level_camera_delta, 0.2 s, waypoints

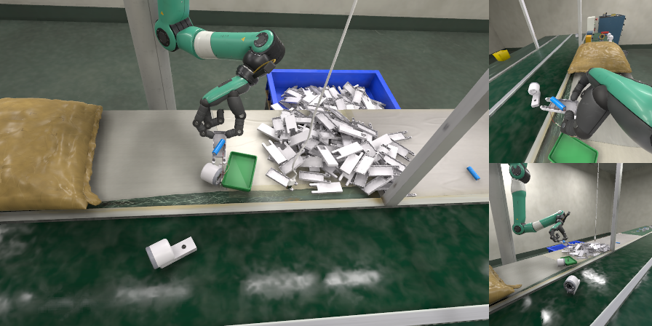R -23 607 548, 3 80 -60, -100 -1 -6, 16, tips 27 32 133, 27 82 136, 9 56 78. Camera 1532, 6 79 61, 100 -7 0

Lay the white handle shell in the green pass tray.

R525538517501499499485t501517493i502482491m500499500
